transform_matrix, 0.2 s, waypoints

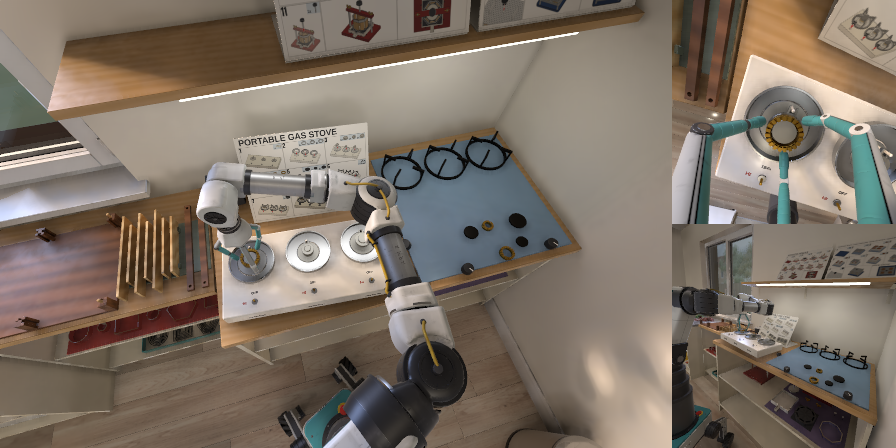R 588 -85 901, 0 0 -100, -61 -80 0, 63, tips 0 -37 199, 33 19 199, -33 19 199. Base. Head -39 60. Camera 135 -48 1765, 38 -31 -87, -63 -77 0
matrix: 0.796 -0.606 0.000 0.588 -0.606 -0.796 0.003 -0.085 -0.002 -0.002 -1.000 0.901; gripper: 0.063; thumb: 0.000 -0.037 0.199; index: 0.033 0.019 0.199; middle: -0.033 0.019 0.199
base: 0.000 0.000 0.000
head: -0.688 1.051

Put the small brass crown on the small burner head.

matrix: 0.796 -0.606 0.000 0.589 -0.606 -0.796 0.003 -0.085 -0.001 -0.002 -1.000 0.902; gripper: 0.066; thumb: 0.000 -0.039 0.199; middle: -0.034 0.019 0.199
